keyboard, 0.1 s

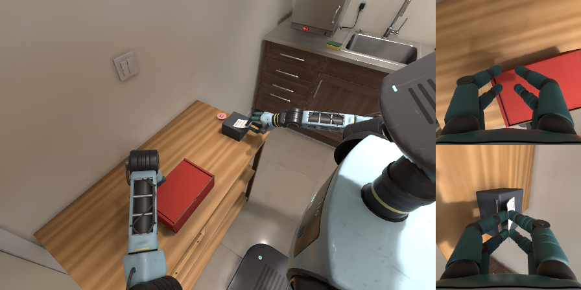R 167 681 735, -69 56 45, -47 -83 31, 0, tips 18 -7 129, 19 5 131, -19 6 131, -19 -5 130. L -230 640 372, -22 94 26, 78 1 63, 20, tips 18 18 131, 19 -18 131, -19 -18 131, -19 18 131. Base. Camera 789, 1 75 66, 100 -2 0

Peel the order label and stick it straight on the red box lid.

R> a18 r3 s15
